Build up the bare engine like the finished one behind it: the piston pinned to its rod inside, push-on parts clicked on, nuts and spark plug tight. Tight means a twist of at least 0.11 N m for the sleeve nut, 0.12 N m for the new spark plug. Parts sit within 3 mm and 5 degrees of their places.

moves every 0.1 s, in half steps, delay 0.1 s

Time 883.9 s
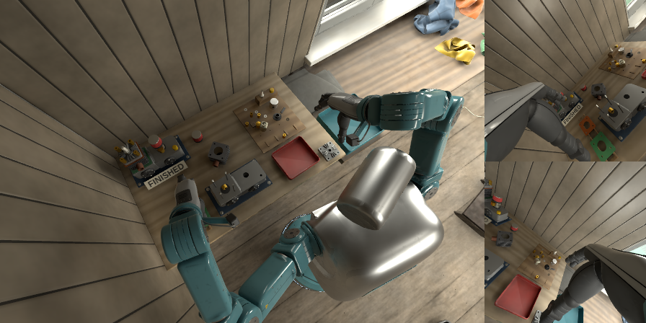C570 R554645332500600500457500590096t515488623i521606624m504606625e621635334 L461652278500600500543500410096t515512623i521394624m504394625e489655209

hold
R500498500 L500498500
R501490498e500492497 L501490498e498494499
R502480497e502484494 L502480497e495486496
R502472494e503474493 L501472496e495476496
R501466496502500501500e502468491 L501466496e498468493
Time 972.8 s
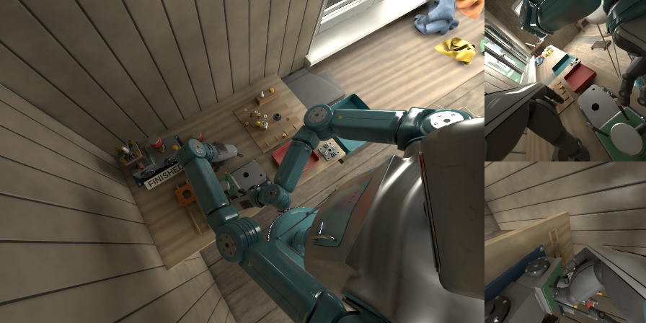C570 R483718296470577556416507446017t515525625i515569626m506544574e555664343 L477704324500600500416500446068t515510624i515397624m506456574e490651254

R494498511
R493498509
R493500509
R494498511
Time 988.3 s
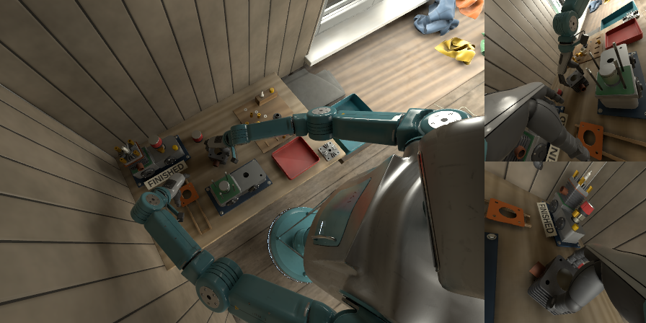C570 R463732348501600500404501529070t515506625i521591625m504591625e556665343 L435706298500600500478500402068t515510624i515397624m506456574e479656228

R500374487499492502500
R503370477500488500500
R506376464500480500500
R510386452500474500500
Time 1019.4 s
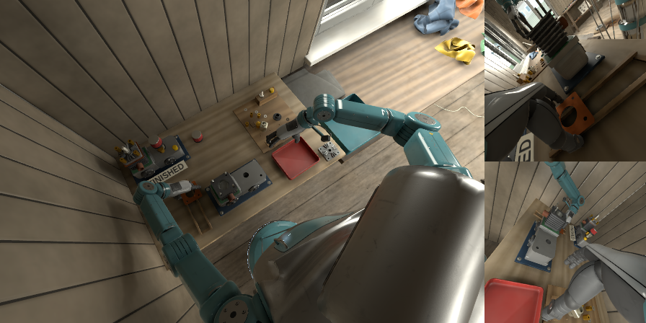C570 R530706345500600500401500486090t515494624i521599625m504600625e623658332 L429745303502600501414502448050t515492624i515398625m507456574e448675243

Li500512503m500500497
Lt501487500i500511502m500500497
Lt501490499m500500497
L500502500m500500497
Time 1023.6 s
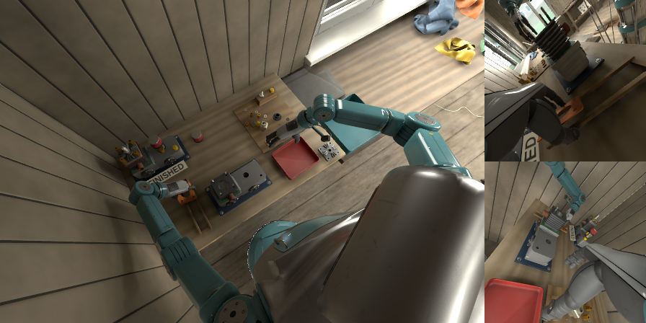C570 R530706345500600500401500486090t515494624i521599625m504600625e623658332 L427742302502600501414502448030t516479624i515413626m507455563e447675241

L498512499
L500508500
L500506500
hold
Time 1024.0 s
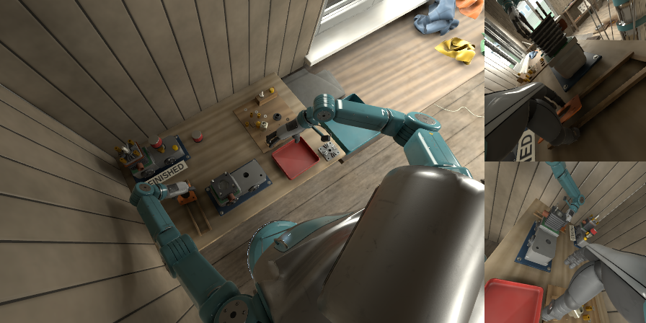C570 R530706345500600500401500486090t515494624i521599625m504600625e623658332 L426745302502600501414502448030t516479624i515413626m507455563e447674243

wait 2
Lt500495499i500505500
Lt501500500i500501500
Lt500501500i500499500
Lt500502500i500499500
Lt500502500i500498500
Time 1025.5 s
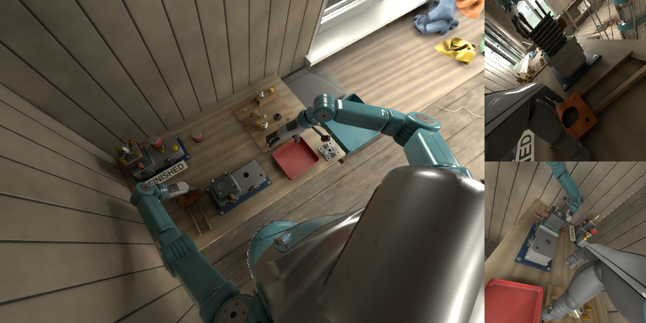C570 R530706345500600500401500486090t515494624i521599625m504600625e623658332 L427745302501600501414502448071t515512623i515396624m507456572e447674243

Li500497499
Lm500500501
hold
hold
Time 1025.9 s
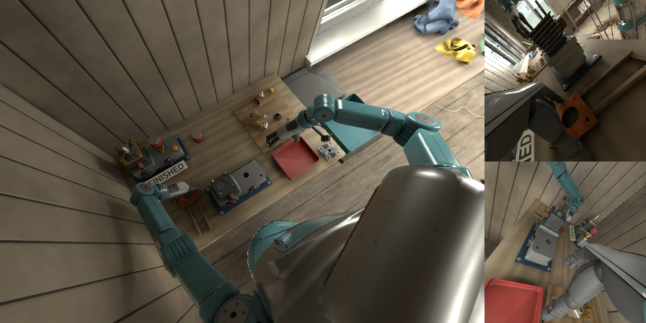C570 R530706345500600500401500486090t515494624i521599625m504600625e623658332 L427745302501600501414502448071t515512623i515396624m507457574e447674243

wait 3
L502500501500502500500
L504500501
L507500501
L507502501499500502500
L504500501
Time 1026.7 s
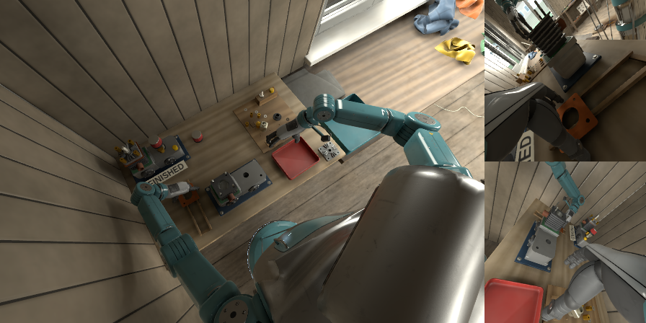C570 R530706346500600500401500486090t515494624i521599625m504600625e623658332 L427745302501600501414502449071t515512623i515396624m507457574e447674243

hold
hold
hold
Lt500496501i500506501
hold
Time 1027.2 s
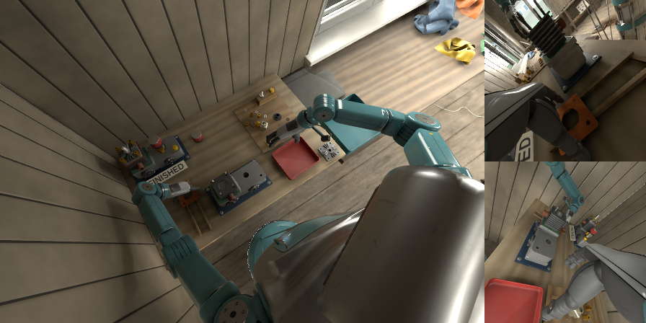C570 R530706345500600500401500486090t515494624i521599625m504600625e623658332 L428745302501600500414501449071t515512623i515396624m507457574e448675242

Lt500495501i500505501
Lt500493500i500500499
Lt500494500
Lt500495500i500496498
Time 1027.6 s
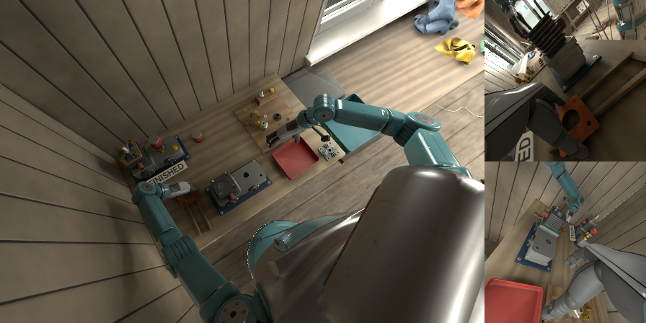C570 R530706345500600500401500486090t515494624i521599625m504600625e623658332 L428745302501600500414501449059t515506624i515406627m507457574e448675242

Lt500494500i500496498
Lt500497501i500494499
Lt500494501i500499500m500500498
Lt500491501i500505501m500500497
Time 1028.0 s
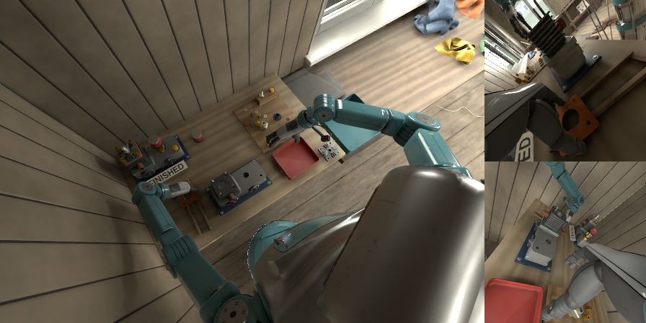C570 R530706345500600500401500486090t515494624i521599625m504600625e623658332 L428745302501600500414501449055t515500624i515405627m507457574e448675242

Lt500490501m500500497
Lm500500497
Li500506501m500500497
Lm500500497
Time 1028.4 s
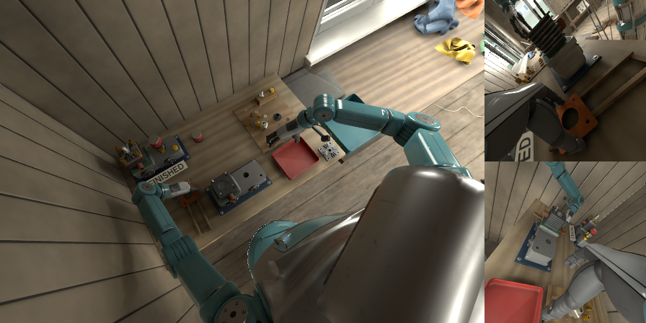C570 R530706345500600500401500486090t515494624i521599625m504600625e623658332 L428745302501600500414501449052t515497625i515404627m507456570e448675242

Li500507501m500500497
Lm500500497
hold
Li500507501m500500497
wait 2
L500494500t501492500m500499498
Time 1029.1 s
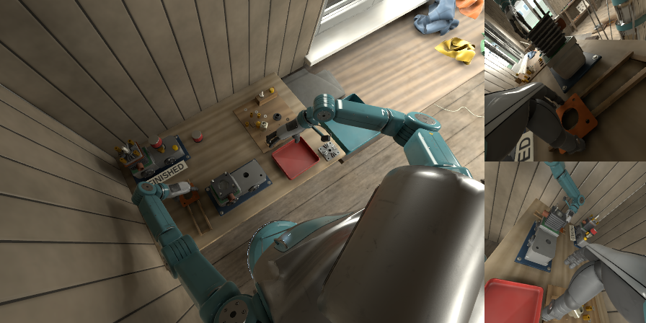C570 R530706345500600500401500486090t515494624i521599625m504600625e623658332 L428745302501600500414501449051t515497625i515405627m507456565e448675242

L500484500
L500464500
L500446500
L500430500
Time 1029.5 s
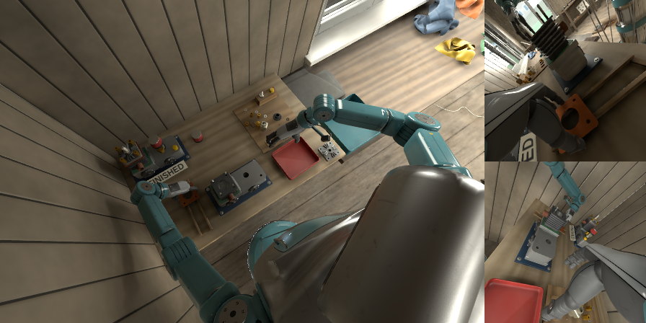C570 R530706346500600500401500486090t515494624i521599625m504600625e623658332 L428742302501600500414501449052t515497625i515405627m507455563e448676240

L500424500t500492500i500508501
L500422500
L498422499
L500422500
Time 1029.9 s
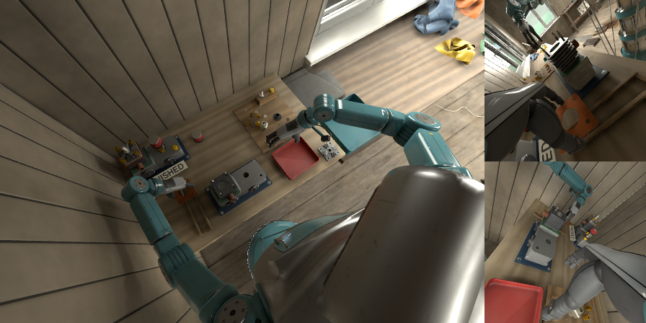C570 R530706345500600500401500486090t515494624i521599625m504600625e623658332 L428726302500600500414500449052t515497625i515405626m507455563e446676236

L500422500t500490500i501509501
L500422500e477480494
L500422500e468470489
L507422501e464466487
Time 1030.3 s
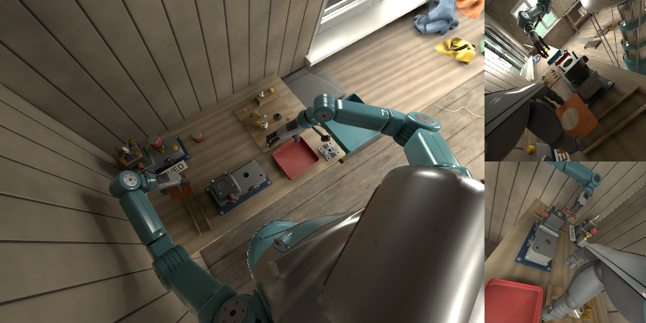C570 R530706345500600500401500486090t515494624i521599625m504600625e623658332 L428710302500600500414501449051t515497625i516405626m507455563e443674235

L517426501e467468484
L536442500e473476479
L554458503e487492482
L570476502e504510488
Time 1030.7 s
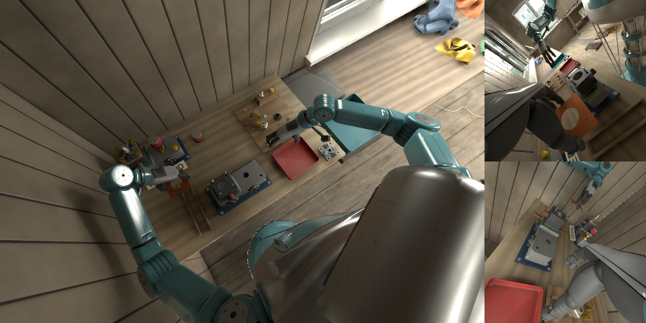C570 R530706345500600500401500486090t515494624i521599625m504600625e623658332 L432695302500600500414500449051t515496625i516405626m507455563e436667231

L576490504500498500500
L579498504
L579502504
L579502504500498497500
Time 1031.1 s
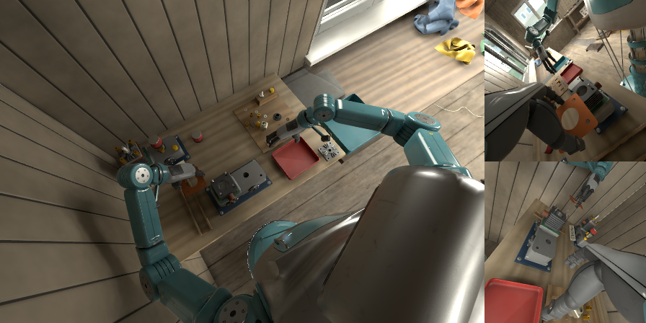C570 R530706346500600500401500486090t515494624i521599625m504600625e623658333 L447692303500600500414500448051t515496625i516405626m507455563e438670230

L579500504
L577500503500498500500
L572502503
L552514503
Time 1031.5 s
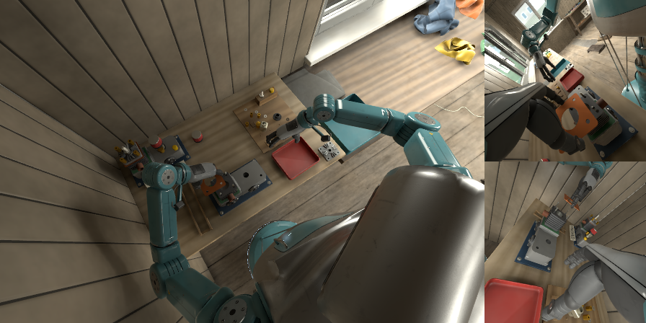C570 R530706345500600500401500486090t515494624i521599625m504600625e623658333 L463692303500600500415500447051t515496625i516405626m507455563e442675230

L530524501
L513522500
L504514501
hold
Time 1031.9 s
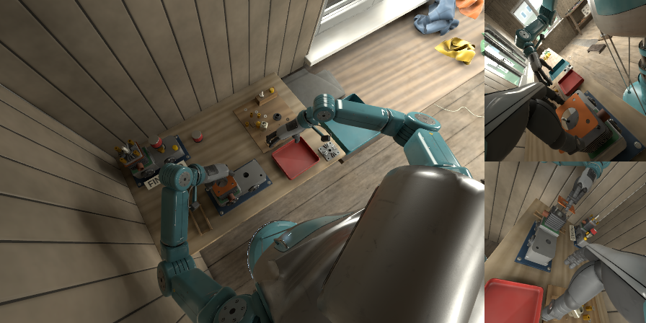C570 R530706345500600500401500486090t515494624i521599625m504600625e623658333 L471696304500600500415500447051t515496625i516405626m507455563e445678230

hold
hold
hold
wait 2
L500502500498500499500
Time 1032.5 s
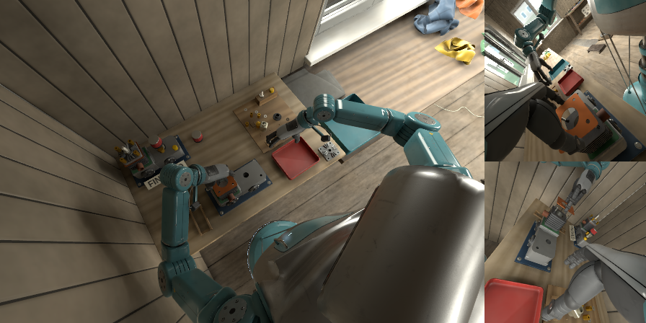C570 R530706345500600500401500486090t515494624i521599625m504600625e623658332 L471696304500600500415500447051t515496625i516405626m507455563e445678230

L500506500
L499506502497498500500
L499508502497498500500
L499508502497498500500
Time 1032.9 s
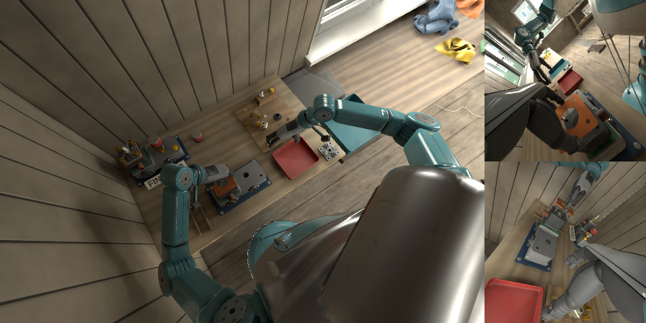C570 R530706345500600500401500486090t515494624i521599625m504600625e623658332 L471697304500600499415500447051t515496625i516405626m507455563e446678230

L500510500
L500510500498500499500
L500510500498500499500
L502510501
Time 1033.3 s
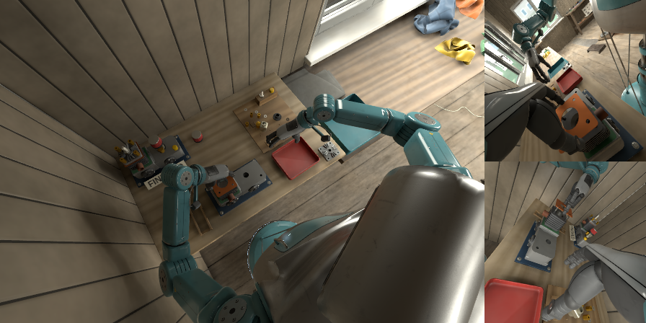C570 R530706345500600500401500486090t515494624i521599625m504600625e623658332 L471700304501600497416499446051t515496625i516405626m507455563e446679230

L502508501
L500508500t501491500i499509501
L500506500
L500506500
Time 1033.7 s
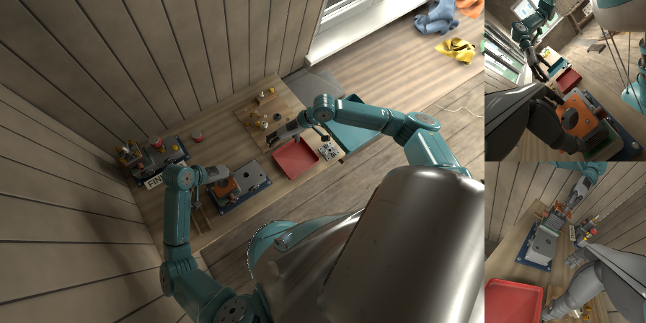C570 R530706345500600500401500486090t515494624i521599625m504600625e623658332 L471701304501600497416499446051t515497625i516405626m507455563e446679230

L500504500
hold
hold
L500508500
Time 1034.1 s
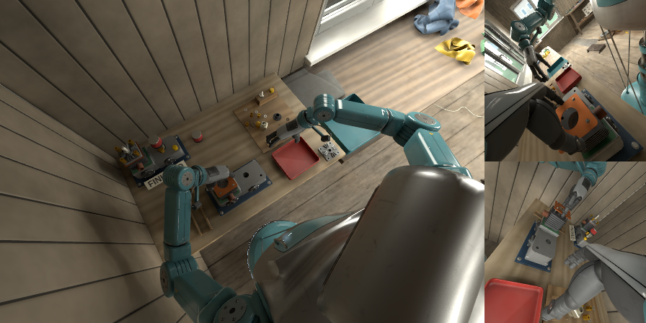C570 R530706345500600500401500486090t515494624i521599625m504600625e623658332 L471702304501600497416499446051t516497624i515405626m507455563e447679229

L500518500
L500524500
L500524500
L500518500
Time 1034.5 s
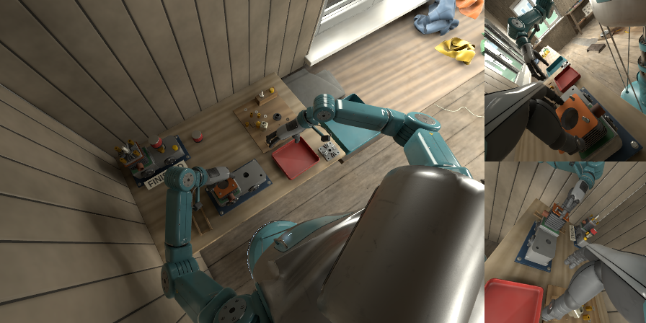C570 R530706345500600500401500486090t515494624i521599625m504600625e623658332 L471706304501600497416499446051t516497624i515405626m507455563e447680229

L500512500
L500506500
hold
hold
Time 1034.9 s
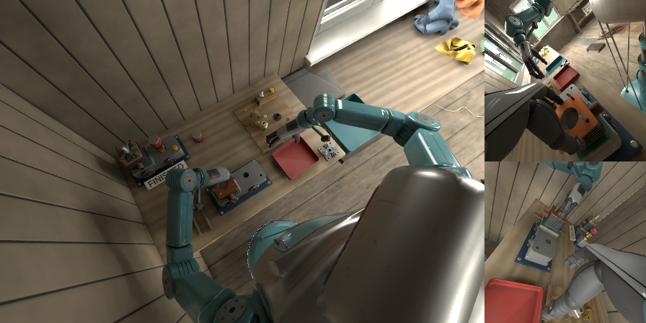C570 R530706345500600500401500486090t515494624i521599625m504600625e623658332 L471708304501600497416499446052t516497624i515405626m507455563e448681228

Lt500493500i501506501
Lt500498500i500502500
Lt500501500i500499500
Lt500501500i500499500
Lt500502500i500498500
Lt500502500i500498500
Lt500506500i500496499m500500502
Lt500508500i500496499m500501506
Li500498499
Lm500500506
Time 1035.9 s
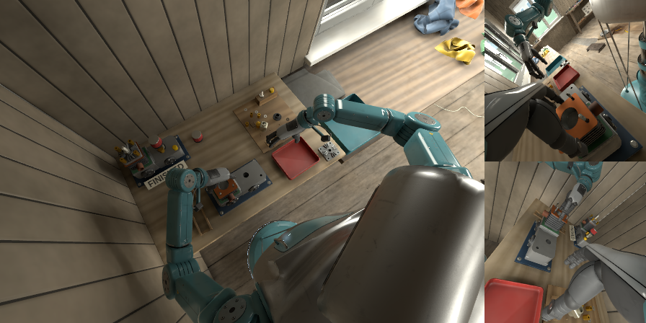C570 R530706345500600500401500486090t515494624i521599625m504600625e623658332 L471708304501600497416499446063t515505624i515399625m507456566e448681228

L500498500i500501500m500500506
L500486500
L500470500
L500452500m500500502
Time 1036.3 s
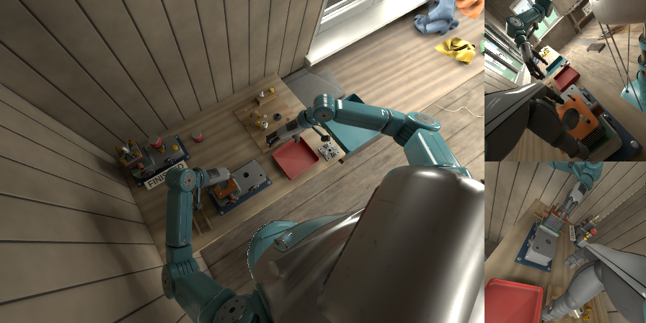C570 R530706345500600500401500486090t515494624i521599625m504600625e623658332 L471706304501600497416499446064t515507624i515400625m507456573e448680228

L500440500
L500446500
L500460500
L498478499
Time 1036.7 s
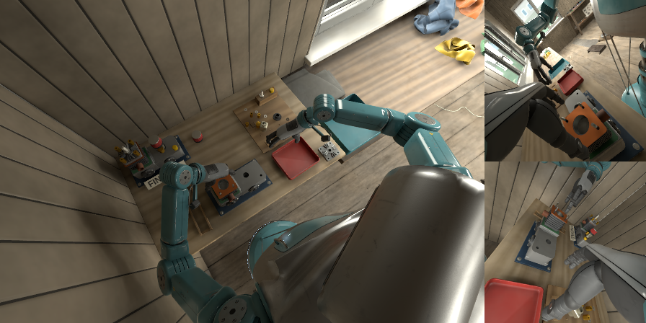C570 R530706346500600500401500486090t515494624i521599625m504600625e623658332 L471695304501600497416499446064t515507624i515400625m507456575e445677231

L500488500
L500494500
Le506504505
hold
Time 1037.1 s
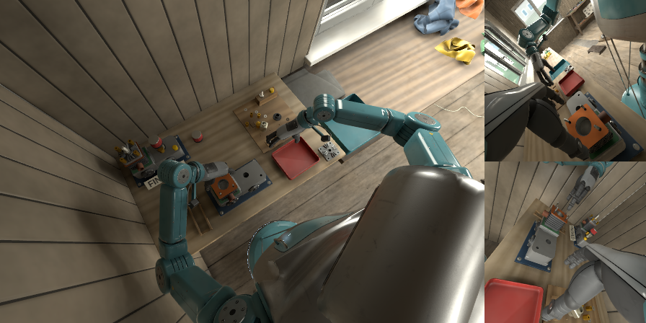C570 R530706345500600500401500486090t515494624i521599625m504600625e623658333 L471693304501600497416499446064t515507624i515400625m507456575e444676232

hold
hold
L501502498
L505506494
L510512485501498498500e512518482
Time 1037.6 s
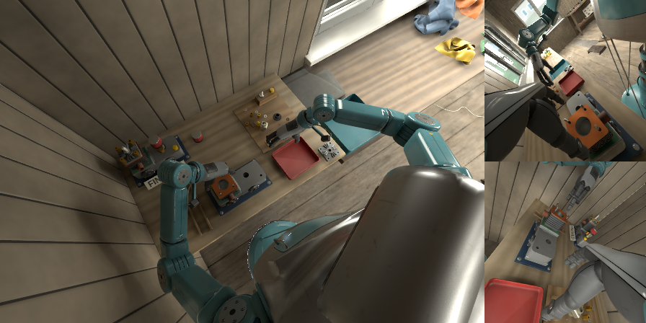C570 R530706345500600500401500486090t515494624i521599625m504600625e623658333 L471693304501600497416499446064t515507624i515400625m507456575e445677233

L514520473502494497500e525530469
L521526461502492497500e535538453
L522530451504490498500e542542441
L521532442504488498500e551542430
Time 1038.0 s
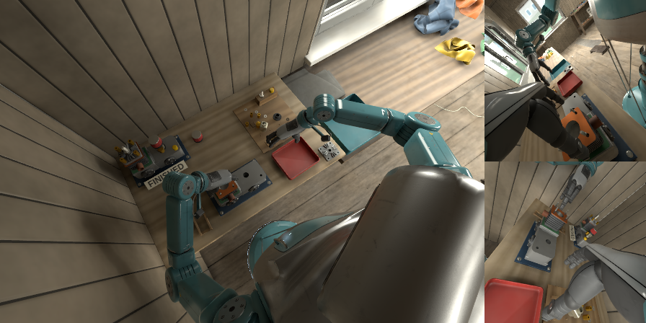C570 R530706346500600500401500486090t515494624i521599625m504600625e623658333 L475697297503600499418502442064t515507624i515400625m507456575e450682226

L518530435503484500500e556538424
L514526432502482501500e555532421
L511522432499482502500e554524423
L507518437498482503500e549514429
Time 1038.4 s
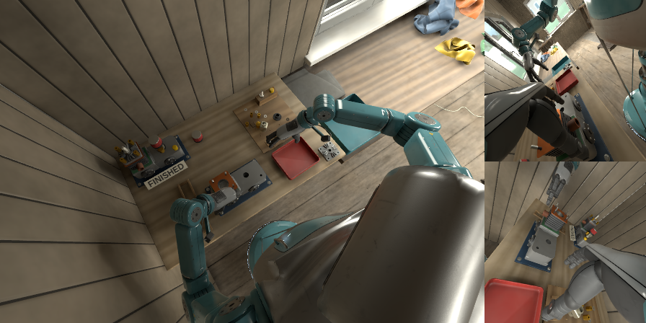C570 R530706345500600500401500486090t515494624i521599625m504600625e623658332 L478703284503600502426503433064t515507624i515400625m507456575e461690211

L504512444496484505500e540508440
L501508457498488503500e531504455
L500504474498494503500e518502474
L500502490499498502500
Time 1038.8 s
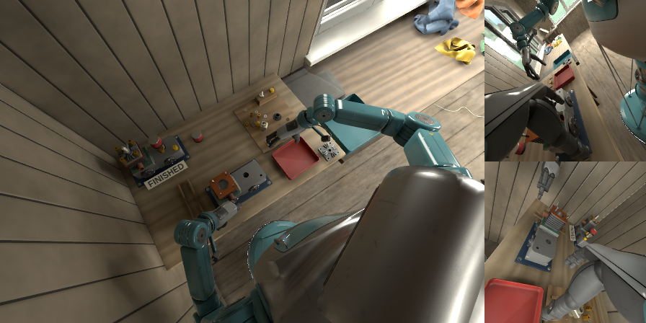C570 R530706345500600500401500486090t515494624i521599625m504600625e623658332 L479706273501600500433501426064t515507624i515400625m507456575e470693198

hold
hold
R516508502500508500500 L500500500
R536518503500520500500
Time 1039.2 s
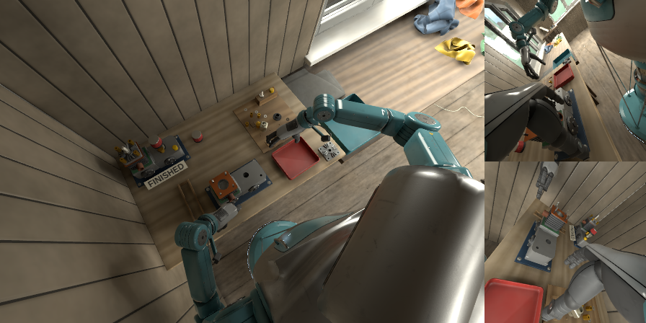C570 R531706346500600500401500486090t515494624i521599625m504600625e623658332 L479706272500600500433500425064t515507624i515400625m507456575e471692196

R568534508500538500500
R595546512500554500500
R614556514500564500500
R621560515500568500500
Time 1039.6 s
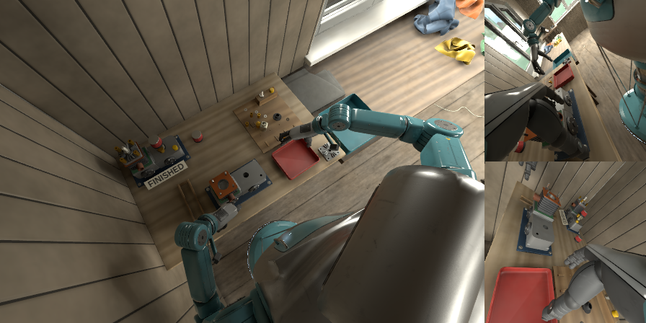C570 R546714348500600500401500517090t515494624i521599625m504600625e636658326 L479706272500600500433500425064t515507624i515400625m507456575e470692196

R624562515500570500500
R624560515500570500500
R617558514500566500500
R607554514500562500500
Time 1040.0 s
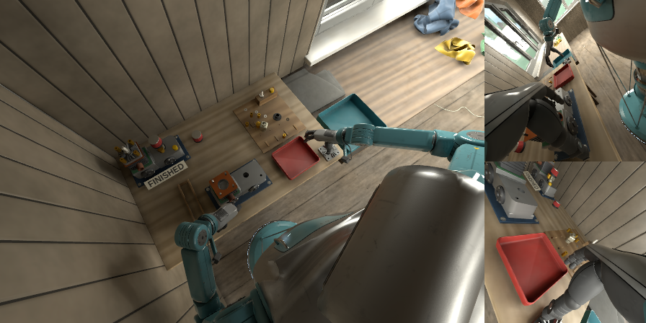C570 R572726351500600500422500562090t515494624i521599625m504600625e654652314 L479706272500600500433500425064t515507624i515400625m507456575e470692196

R581540511500548500500
R556526507500532500500
R530516504500518500500
R516510502501510498500
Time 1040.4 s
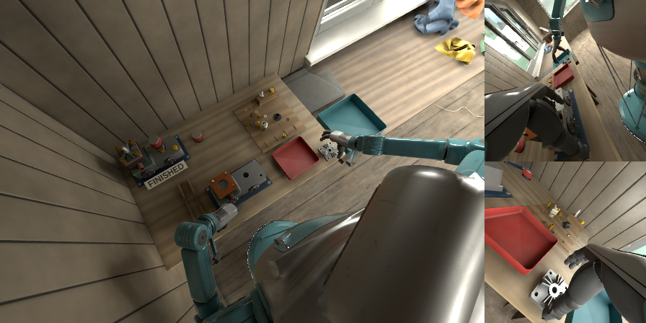C570 R588734352500600500444500583090t515494624i521599625m504600625e660650308 L479706272500600500433500425064t515507624i515400625m507456575e470692196

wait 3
R500500500
hold
hold
R500510500
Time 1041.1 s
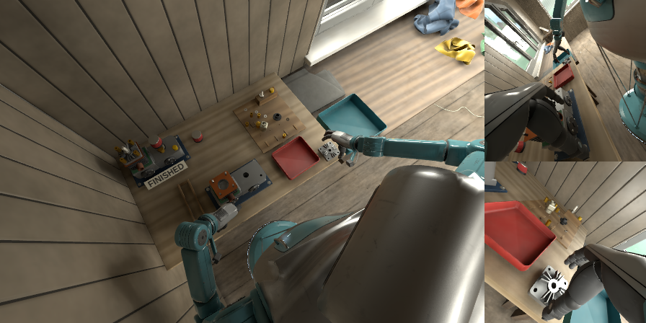C570 R589735353500600500447500585090t515494624i521599625m504600625e660650307 L479706272500600500433500425064t515507624i515400625m507456575e470692196

R499522502499500502500
R499536502
R500540503
R500536500
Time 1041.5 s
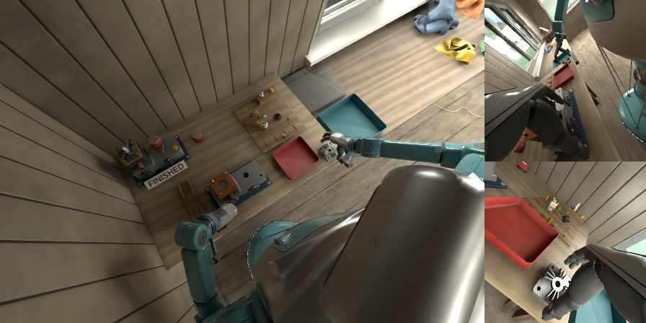C570 R589740353499600500447500585090t515494624i521599625m504600625e659653306 L479706272500600500433500425064t515507624i515400625m507456575e470692196

R500526500
R500516500
R500508500
R500504500
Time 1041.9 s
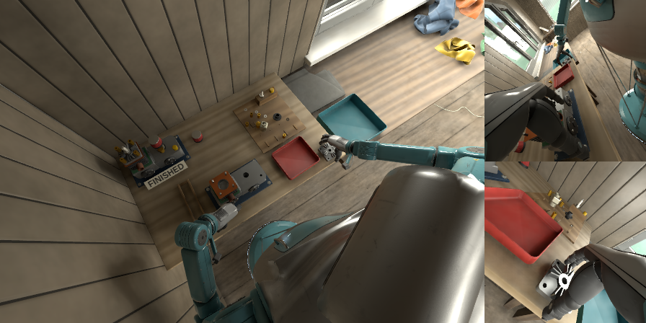C570 R589745353499600500447500585090t515494624i521599625m504600625e657658305 L479706272500600500433500425064t515507624i515400625m507456575e470692196

hold
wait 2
Rt500505500i500495500m500495500
hold
Rt500505500i500495500m500495500
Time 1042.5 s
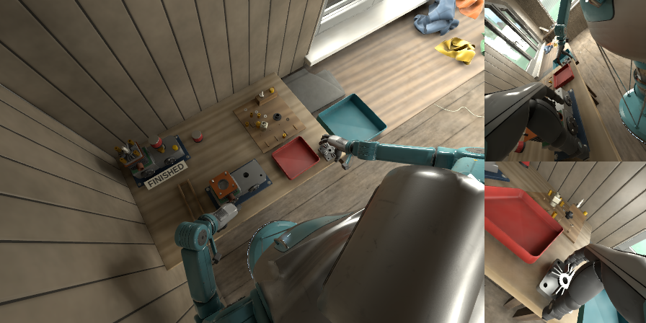C570 R589745353500600500447500585088t515495624i521598625m504598625e657658305 L479706272500600500433500425064t515507624i515400625m507456575e470692196

Rt500505500i500496500m500495500
Rt500505500i500495500m500495500
Rt500505500i500495500m500495500
Rt500505500i500495500m500495500
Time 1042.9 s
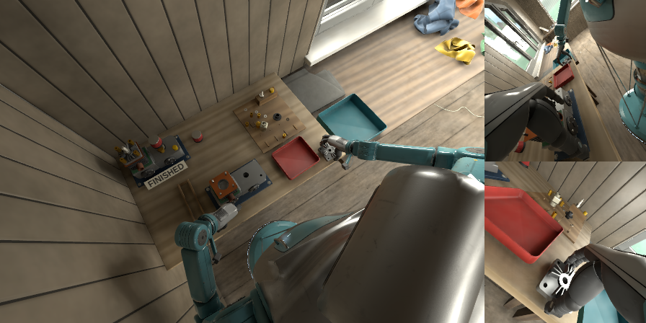C570 R589745353500600500447500585074t515502624i521591625m504592625e657658305 L479706272500600500433500425064t515507624i515400625m507456575e470692196

Rt500505500i500501500m500495500
Rt500506500i500497500m500498500
Rt501519499i500488500m500495499
Rt501531497i500479499m500490499
